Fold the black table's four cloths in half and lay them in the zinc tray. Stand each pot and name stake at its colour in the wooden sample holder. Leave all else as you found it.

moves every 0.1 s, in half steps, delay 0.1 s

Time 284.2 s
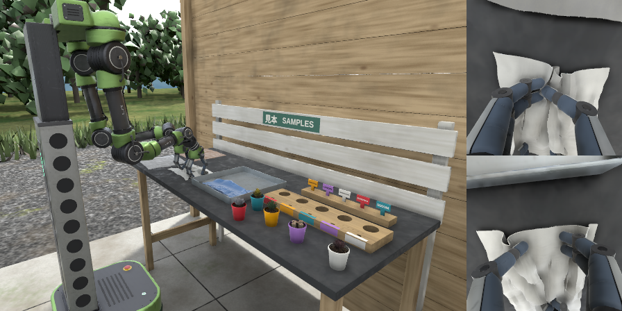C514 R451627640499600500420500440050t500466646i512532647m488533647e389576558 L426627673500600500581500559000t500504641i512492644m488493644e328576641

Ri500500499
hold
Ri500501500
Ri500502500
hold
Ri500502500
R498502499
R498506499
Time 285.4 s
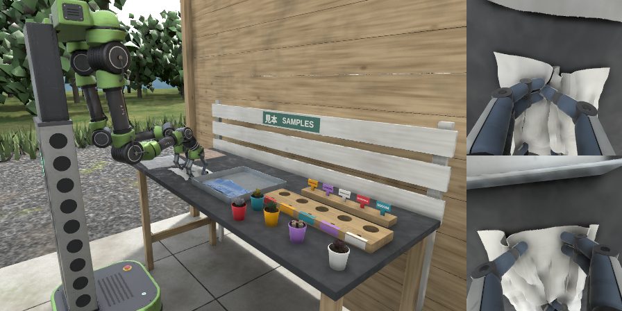C514 R451627640500600500420500440051t500465646i512533646m488534646e389575558 L426627673500600500581500559000t500505641i512492644m488493644e328575641

R498504499
hold
Rt500505500i500496501m500495500
hold
Rt500505500i500495500
Rt500505500i500495500m500495500
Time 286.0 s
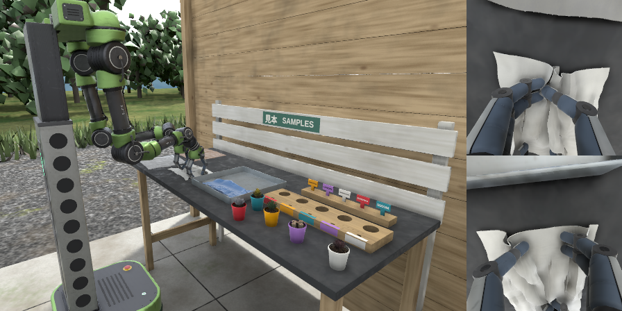C514 R451627640499600500420499440047t500468646i512533646m488532647e389575558 L426627673500600500581500559000t500504641i512492644m488493644e328575641

Rt500505500m500495500
Rt500505500i500500501
R500504500t500505500m500495500
R500502500t500505500
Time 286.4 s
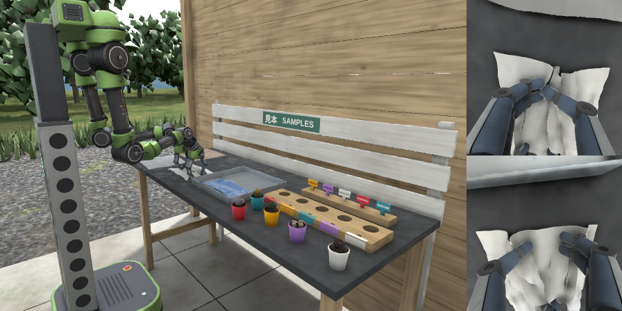C514 R451627640499600500420499440040t500474646i512532647m488530647e389575558 L426627673500600500581500559000t500505641i512492644m488493644e328575641

Rt500505500m500495500
R498504499t500505500m500495500
Rt500505500i500499500m500495500
Rt500505500m500495500
